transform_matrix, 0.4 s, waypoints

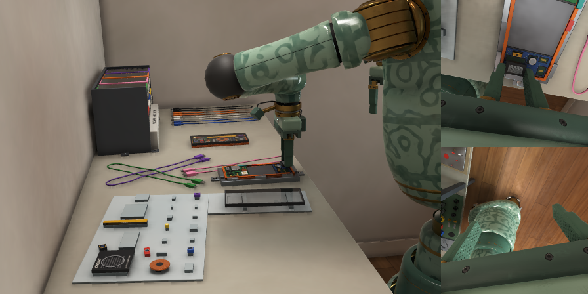R 379 -255 890, -1 0 -100, 0 -100 0, 110. L 413 132 811, 0 1 -100, 82 -57 0, 29. Base. Camera -504 1121 1285, 73 -61 -31, -65 -76 -3
right matrix: 1.000 0.001 -0.012 0.379 0.001 -1.000 -0.001 -0.255 -0.012 0.001 -1.000 0.890; gripper: 0.110
left matrix: 0.568 0.823 0.003 0.413 0.823 -0.568 0.006 0.132 0.007 -0.001 -1.000 0.811; gripper: 0.029
base: 0.000 0.000 0.000

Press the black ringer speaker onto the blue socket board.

right matrix: 1.000 0.000 -0.012 0.379 0.000 -1.000 -0.001 -0.255 -0.012 0.001 -1.000 0.890
left matrix: 0.567 0.823 0.005 0.413 0.823 -0.567 0.003 0.133 0.005 0.002 -1.000 0.808; gripper: 0.020
